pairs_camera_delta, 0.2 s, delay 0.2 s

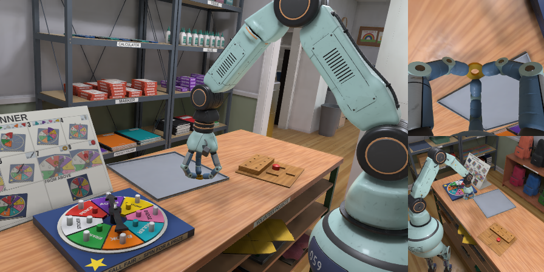R -16 127 1040, -10 95 28, -91 -20 35, 22, tips 0 -20 132, 16 9 133, -16 9 132. Base. Camera 502, 10 -96 -27

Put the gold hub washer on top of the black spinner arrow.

position x=-75 y=+4 z=-68 rotation rx=-0.9 ry=+3.9 rz=+1.5 grip=-14 thumb thumb_x=+0 thumb_y=+3 thumb_z=-2 index index_x=-4 index_y=-4 index_z=-3 middle middle_x=+4 middle_y=-2 middle_z=-2
